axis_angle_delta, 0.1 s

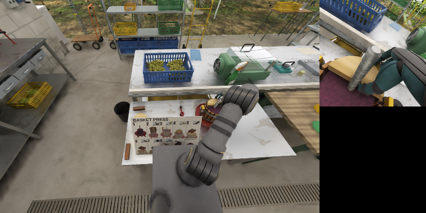R 479 -289 187, 0 31 -95, 100 -2 0, 33, tips 13 9 104, 13 71 105, 5 38 53. Base. Camera 12 155 807, 58 -2 -82, -4 -100 0

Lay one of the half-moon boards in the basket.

position: -0.2 0.1 -0.9; rotation: 0.67 0.56 -0.49 0.7; gripper: 1.8; thumb: 0.1 2.0 -0.3; index: 0.1 -1.9 -0.2; middle: 0.0 0.0 0.0
